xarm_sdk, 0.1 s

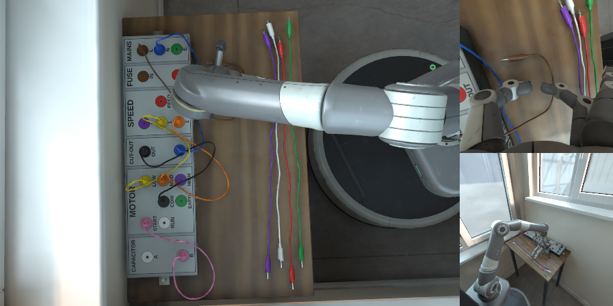R 496 -281 23, -30 -14 -94, -74 65 14, 14, tips 0 -19 158, 30 123 159, 0 17 160, -30 124 158. Base. Camera 614 12 1373, -4 -11 -99, -90 43 -1
arm.set_servo_cartesian([496.0, -280.9, 23.0, 171.4, -17.6, -128.7])
arm.set_gripper_position(76)
arm.move_thumb(0.0, -19.4, 157.7)
arm.move_index(30.3, 122.5, 158.8)
arm.move_middle(0.0, 17.5, 159.9)
arm.move_ring(-30.3, 123.7, 157.8)
base.move(0.0, 0.0, 0.0)

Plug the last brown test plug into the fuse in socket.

arm.set_servo_cartesian([496.0, -281.0, 24.5, 171.4, -17.6, -128.7])
arm.set_gripper_position(81)
arm.move_thumb(0.0, -19.2, 157.8)
arm.move_index(30.3, 124.7, 156.9)
arm.move_middle(0.0, 17.9, 159.9)
arm.move_ring(-30.3, 125.2, 156.8)
